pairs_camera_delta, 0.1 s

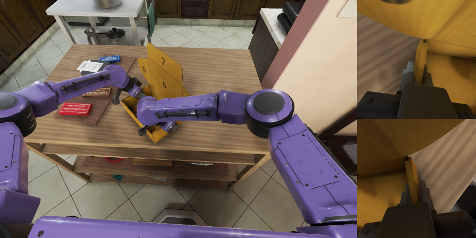R -24 29 717, 34 26 90, 66 62 -43, 14. L -175 -114 815, 34 26 90, 66 61 -43, 14. Base. Head 3 55. Camera 1454, 0 -58 -82

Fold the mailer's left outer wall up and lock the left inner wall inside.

R: position x=+2 y=+11 z=+21 rotation rx=-0.4 ry=-0.2 rz=-0.5 grip=-5 | L: position x=-1 y=+13 z=+22 rotation rx=-0.5 ry=-0.1 rz=-0.2 grip=-5 | base forward=+0 left=+0 turn_left=+0.0
